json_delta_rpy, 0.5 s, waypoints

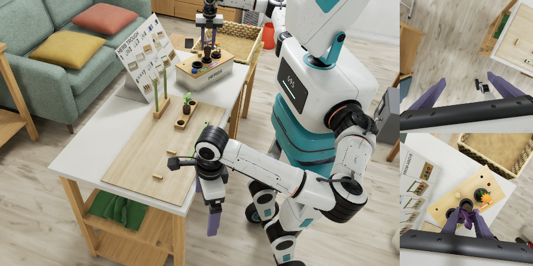R 254 -670 983, 0 0 -100, -98 21 0, 39. L 504 327 1088, 0 0 -100, 0 -100 0, 128. Base. Camera 660 810 1874, -18 -69 -70, -98 22 4

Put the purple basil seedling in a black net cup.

{"right": {"position": {"x": 0.0, "y": 0.0, "z": -40.0}, "rotation": {"roll": 0.0, "pitch": -0.2, "yaw": -1.1}, "grip": 0.24}, "left": {"position": {"x": 0.5, "y": -0.6, "z": 0.0}}, "base": {"forward": 0.4, "left": 0.0, "turn_left": 0.0}}
